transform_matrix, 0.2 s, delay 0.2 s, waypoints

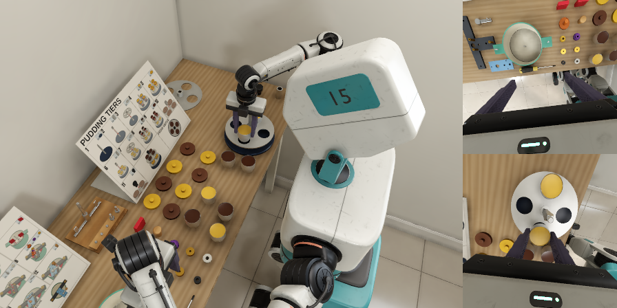R 392 -286 94, 0 0 -100, -100 -8 0, 52. L 346 379 262, 0 0 -100, 0 -100 0, 128. Base. Camera 110 541 1123, 22 -55 -80, -92 -38 1
right matrix: 0.076 -0.997 -0.001 0.392 -0.997 -0.076 -0.003 -0.286 0.003 0.002 -1.000 0.094; gripper: 0.052
left matrix: 1.000 0.000 0.000 0.346 0.000 -1.000 0.000 0.379 0.000 0.000 -1.000 0.262; gripper: 0.128
base: 0.000 0.000 0.000

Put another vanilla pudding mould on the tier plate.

right matrix: 0.076 -0.997 -0.001 0.392 -0.997 -0.076 -0.003 -0.285 0.002 0.001 -1.000 0.083; gripper: 0.042
left matrix: 1.000 0.000 0.000 0.346 0.000 -1.000 0.000 0.379 0.000 0.000 -1.000 0.261
